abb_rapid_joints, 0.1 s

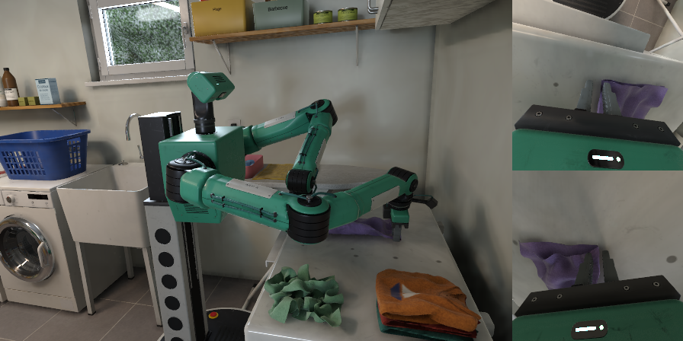R joints 82 22 -82 73 -90 81 51, 700 -55 22, 0 25 -97, -1 -97 -25, 17. L joints 110 -2 -113 107 107 -79 101, 400 -54 22, 0 28 -96, 0 96 28, 18. Torso joints 555. Base. Camera 528 -1168 551, -24 94 -26, 97 23 -6
T_ROB_R: MoveAbsJ [81.8,21.9,-82.0,73.4,-89.8,80.9,50.7], vmax, fine, tool0;
T_ROB_R: g_MoveTo 17.0;
T_ROB_L: MoveAbsJ [109.5,-2.4,-112.8,107.4,106.9,-78.7,101.4], vmax, fine, tool0;
T_ROB_L: g_MoveTo 17.5;
Set_torso [554.6];
Set_base [0.0,0.0,0.0];

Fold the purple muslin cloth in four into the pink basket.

T_ROB_R: MoveAbsJ [84.5,21.2,-83.1,73.8,-90.2,84.6,52.4], vmax, fine, tool0;
T_ROB_R: g_MoveTo 22.0;
T_ROB_L: MoveAbsJ [110.4,0.8,-110.3,109.2,106.4,-76.7,100.9], vmax, fine, tool0;
T_ROB_L: g_MoveTo 21.5;
